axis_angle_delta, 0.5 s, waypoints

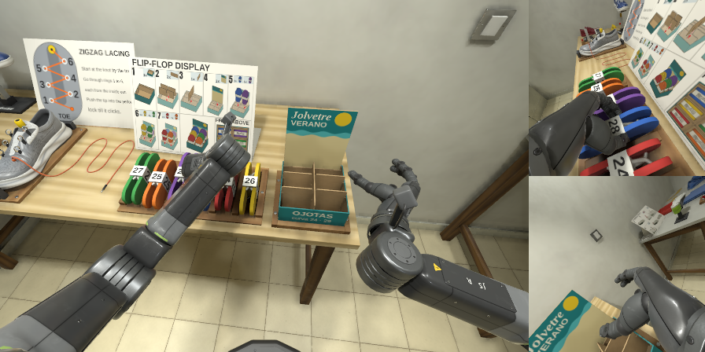R 436 -239 1071, 95 23 -22, 24 -97 0, 86, tips 15 -4 124, 24 97 126, 6 97 125, -10 40 66, -22 39 59. L 560 168 933, 43 -4 -90, -11 -99 -1, 33, tips 15 -23 124, 24 -72 125, 6 -72 125, -10 -40 61, -21 -40 55. Base. Head 0 48. Camera 70 -2 1464, 67 0 -74, 0 -100 0

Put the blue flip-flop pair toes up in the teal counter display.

right position: 0.1 0.0 0.0; thumb: 0.0 0.0 0.0; index: 0.0 0.0 0.0; middle: 0.0 0.0 0.0; ring: 0.0 0.0 0.0; little: 0.1 0.0 0.0
left position: 0.0 0.0 7.5; rotation: -0.49 -0.66 -0.57 3.5; gripper: 1.8; thumb: 0.1 -1.4 -0.3; index: -0.1 0.8 -0.1; middle: 0.0 0.6 -0.1; ring: 0.0 0.0 -0.3; little: 0.0 -0.1 -0.3
base: 0.0 0.0 0.0
